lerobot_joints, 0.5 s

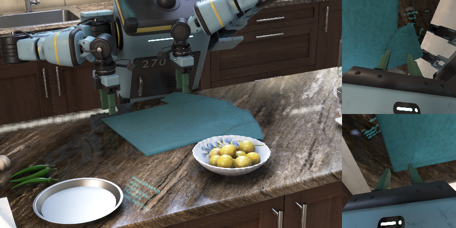R joints 130 67 -91 131 96 -93 -39, 391 -283 904, 0 0 -100, 97 23 0, 47. L joints 153 9 -105 128 -70 65 25, 292 3 908, 0 0 -100, -100 -8 0, 44. Torso joints 341. Base. Camera 2039 -546 1536, -89 26 -37, 29 96 -3
{"right_j1.pos": 129.7, "right_j2.pos": 67.1, "right_j3.pos": -91.1, "right_j4.pos": 131.4, "right_j5.pos": 96.3, "right_j6.pos": -92.7, "right_j7.pos": -38.9, "right_grip.pos": 43, "left_j1.pos": 152.7, "left_j2.pos": 9.2, "left_j3.pos": -105.0, "left_j4.pos": 128.4, "left_j5.pos": -69.8, "left_j6.pos": 64.7, "left_j7.pos": 25.2, "left_grip.pos": 40, "t1.pos": 341.0, "forward.pos": 0.0, "left.pos": 0.0, "turn_left.pos": 0.0}

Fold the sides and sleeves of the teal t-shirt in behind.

{"right_j1.pos": 128.3, "right_j2.pos": 67.0, "right_j3.pos": -91.9, "right_j4.pos": 131.6, "right_j5.pos": 94.6, "right_j6.pos": -91.6, "right_j7.pos": -38.7, "right_grip.pos": 40, "left_j1.pos": 150.4, "left_j2.pos": 5.7, "left_j3.pos": -103.6, "left_j4.pos": 132.2, "left_j5.pos": -73.6, "left_j6.pos": 63.9, "left_j7.pos": 41.9, "left_grip.pos": 40, "t1.pos": 341.2, "forward.pos": 0.0, "left.pos": -0.1, "turn_left.pos": 0.0}
